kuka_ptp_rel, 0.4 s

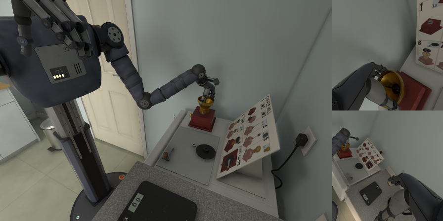R joints 117 47 -68 125 -78 87 -130, 372 -97 566, 0 0 -100, 82 57 0, 96, tips 15 -12 123, 21 106 124, 4 106 125, -13 107 122, -28 104 102. L joints 21 8 42 100 -28 -89 25, 424 581 174, -3 0 -100, -22 -97 1, 94, tips 15 8 124, 21 -100 126, 4 -101 125, -13 -97 122, -28 -97 106. Torso joints 876. Base. Camera 714 -215 626, -50 67 -54, 80 60 0

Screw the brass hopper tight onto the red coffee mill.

R: PTP_REL {A1 -0.07, A2 0.15, A3 0.02, A4 -0.10, A5 0.03, A6 -0.01, A7 -0.23}
L: PTP_REL {A1 -12.51, A2 11.35, A3 2.23, A4 0.94, A5 41.81, A6 3.63, A7 -34.05}
L: GRIP(78.7)
L: SET_thumb({thumb_x -0.8, thumb_y 1.1, thumb_z -0.1})
L: SET_index({index_x 0.3, index_y -1.1, index_z -0.1})
L: SET_middle({middle_x 0.2, middle_y -1.1, middle_z -0.3})
L: SET_ring({ring_x 0.1, ring_y 0.1, ring_z -0.2})
